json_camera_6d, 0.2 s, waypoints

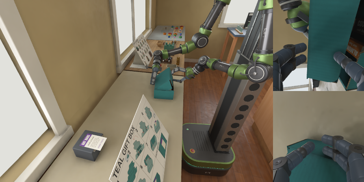R 129 -66 1183, -20 97 10, 6 -9 99, 12, tips 0 -15 146, 12 14 147, -12 14 147. L 282 -115 1122, -96 12 27, 25 82 52, 48, tips 0 36 145, 12 -29 147, -12 -29 147. Base. Camera 1554, -3 -82 -57
{"right": {"position": [0.129, -0.066, 1.183], "rotation": [-0.977, -0.207, 0.044, 0.063, -0.087, 0.994], "gripper": 0.012, "thumb": [0.000, -0.015, 0.146], "index": [0.012, 0.014, 0.147], "middle": [-0.012, 0.014, 0.147]}, "left": {"position": [0.282, -0.115, 1.122], "rotation": [0.154, -0.565, 0.811, 0.248, 0.816, 0.522], "gripper": 0.048, "thumb": [0.000, 0.036, 0.145], "index": [0.012, -0.029, 0.147], "middle": [-0.012, -0.029, 0.147]}, "base": [0.000, 0.000, 0.000]}

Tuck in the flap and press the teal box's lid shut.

{"right": {"position": [0.129, -0.065, 1.183], "rotation": [-0.977, -0.209, 0.046, 0.065, -0.086, 0.994], "gripper": 0.012, "thumb": [0.000, -0.015, 0.146], "index": [0.012, 0.014, 0.147], "middle": [-0.012, 0.014, 0.146]}, "left": {"position": [0.275, -0.114, 1.125], "rotation": [0.162, -0.563, 0.810, 0.434, 0.778, 0.454], "gripper": 0.046, "thumb": [0.000, 0.033, 0.146], "index": [0.012, -0.029, 0.146], "middle": [-0.012, -0.029, 0.147]}, "base": [0.000, 0.000, 0.000]}
